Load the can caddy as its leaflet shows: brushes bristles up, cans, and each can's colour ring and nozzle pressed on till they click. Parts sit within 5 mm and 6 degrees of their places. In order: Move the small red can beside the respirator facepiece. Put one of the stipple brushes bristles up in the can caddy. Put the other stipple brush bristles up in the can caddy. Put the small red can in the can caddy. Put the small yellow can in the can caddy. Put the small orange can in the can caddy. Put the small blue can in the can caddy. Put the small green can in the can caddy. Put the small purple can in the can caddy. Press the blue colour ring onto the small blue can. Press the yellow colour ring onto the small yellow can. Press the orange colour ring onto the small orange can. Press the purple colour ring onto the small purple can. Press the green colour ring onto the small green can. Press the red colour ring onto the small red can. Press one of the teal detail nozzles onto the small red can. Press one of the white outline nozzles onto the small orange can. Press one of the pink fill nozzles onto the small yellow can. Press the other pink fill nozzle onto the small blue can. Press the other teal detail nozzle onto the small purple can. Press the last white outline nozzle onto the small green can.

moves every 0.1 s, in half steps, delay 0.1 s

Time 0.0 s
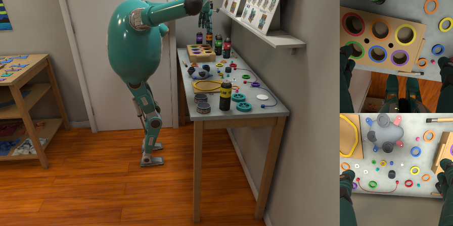C531 R551579639500600501482499598126t500425646i512574647m488574647e528539570 L566597711500600499517499401126t500575645i512426647m488426647e517568759

hold
B499500496
B498499485
B496498470
B493498456
B491497444
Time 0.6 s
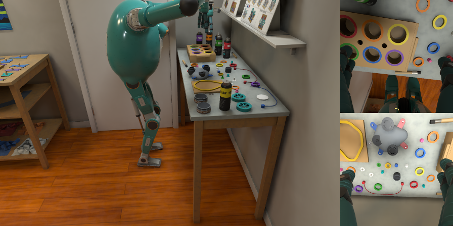C531 R548579632500600501489499599126t500425646i512574647m488574647e522539565 L567597702499600499511499401126t500575645i512426647m488426647e520568755

B490497436
B490497432
B489497429
B490497432
B490497436
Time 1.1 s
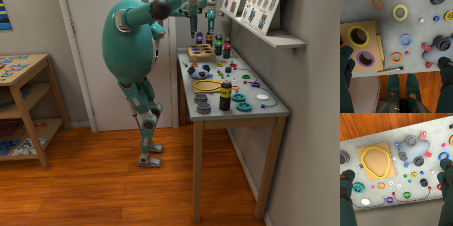C531 R530579605501600501514499599126t500425646i512574647m488574647e489539548 L566597668499600500485499401126t500575645i512426647m488426647e533568732

B491497444
B493498456
B496499469
B498499483
hold
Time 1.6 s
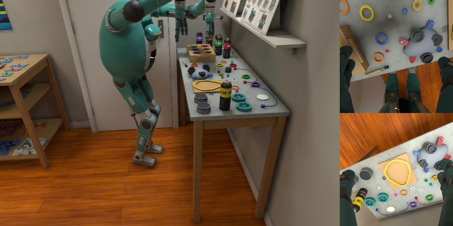C531 R513579590501600501531499595126t500425646i512574647m488574647e461539540 L560597646499600500468500405126t500575645i512426647m488426647e540568712

hold
hold
hold
hold
hold
R489526499t500508500i500492500m500492500
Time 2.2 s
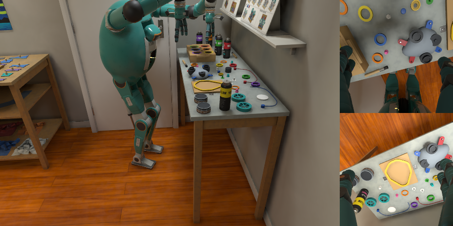C531 R513579590501600501531499595126t500425646i512574647m488574647e460539540 L560597646499600500468499405126t500575645i512426647m488426647e540568711

R477556500t500512500i500488500m500488500
R465578497501500502500t500511500i500489500m500489500
R459592497t500508499i500490499m500490499
R457598498501500502500t500507500i500489500m500489500
R458598500t500506500i500489500m500489500
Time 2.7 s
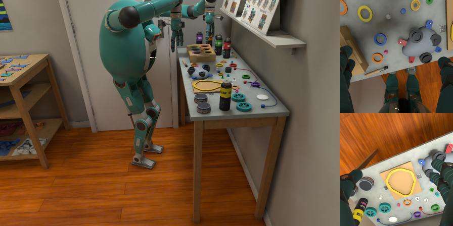C531 R506595589500600501531500595104t500438646i512559647m488559647e454546536 L560597645499600500468499405126t500575645i512426647m488426647e540568711

R460598499t500506500i500488500m500488500
R457596498501500502500t500507500i500489500m500489500e475534488
R457596498t500508500i500489500m500489500e475534490
R457598498t500508500i500488500m500488500e476540491
R455596499t500509500i500488500m500488500
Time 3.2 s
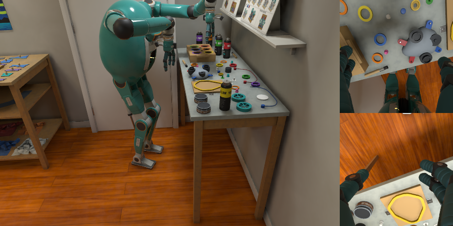C531 R495623589498600501532500595076t500449646i512542647m488542647e447556532 L560597645499600500468499405126t500575645i512426647m488426647e540568711

R453596499t500509500i500488500m500488500
R454596501t500509500i500488500m500488500
R454596501501500502500t500511500i500494500m500494500
R453594499t500512500i500495500m500495500
R451594500t500512500
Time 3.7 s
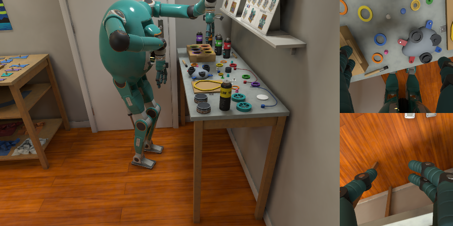C531 R482650589497600501532500595046t500463646i512525647m488525647e441570530 L560597645499600500468499405126t500575645i512426647m488426647e540568711

R449594501t500503499i500495499m500495499
R451594500t500511496i500490497m500490497
R451594500499500498500t500504499i500498499m500498499
R449592501t500510498i500496499m500496499e476548510
R448594501t500499502i500505502m500505502
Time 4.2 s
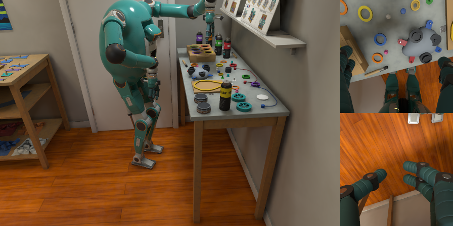C531 R468676589498600501532500595023t500477644i512518645m488518645e433585532 L560597645499600500468499405126t500575645i512426647m488426647e540568711

R448594501
R448592501
R449592501499500498500i500502500m500502500
R448592501t500499500
R448592501499500498500
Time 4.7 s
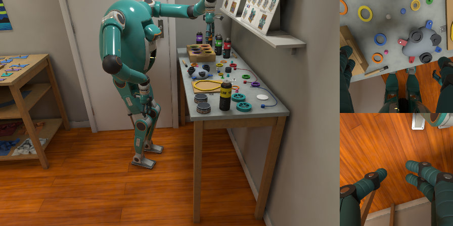C531 R454703590498600501532499595029t500477646i512522647m488522647e426599537 L560597645499600500468499405126t500575645i512426647m488426647e540568711

R448592501
R448592501
R448592501499498498500
R448592501
R449592501499500498500e480552545
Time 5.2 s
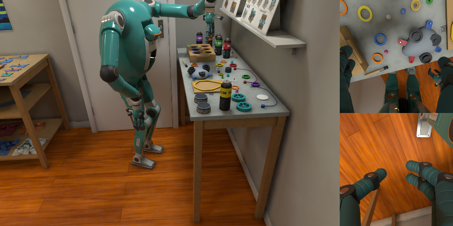C531 R439729590499600501531500595030t500476645i512523647m488523647e418614546 L560597645499600500468499405126t500575645i512426647m488426647e540568711

R449592501e482552551
R449590501e480552558
R451586500e480550564
R460570501e484542558
R471550502497500499500e490530546
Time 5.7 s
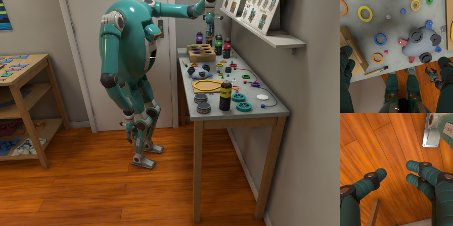C531 R425755591500600501531499595030t500476645i512523647m488523647e413628561 L560597645499600499468499405126t500575645i512426647m488426647e540568711

R485526499e497516527
Re499504509
hold
hold
R498502501 L500498500
